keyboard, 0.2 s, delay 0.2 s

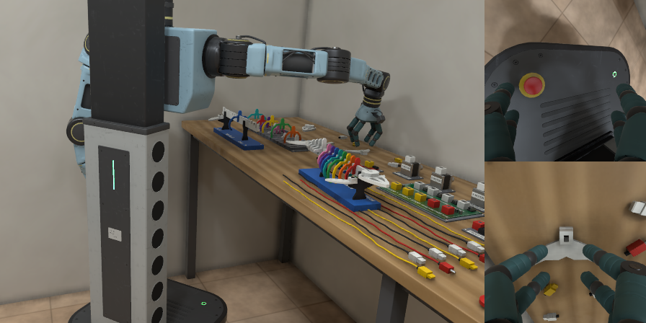R 444 368 1634, -6 98 18, -96 0 -28, 39, tips 18 -27 131, 19 28 131, -19 27 131, -19 -27 131. L -294 828 1530, 53 85 -4, 76 -49 -43, 112, tips 19 66 131, 19 -66 131, -19 -66 131, -19 66 131. Base. Camera 1173, 1 27 96, 100 -5 0

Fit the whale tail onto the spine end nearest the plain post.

R> a1 f8 s1 x10 thumb 0 5 0 index 0 -6 0 middle 0 -5 0 ring 0 5 0
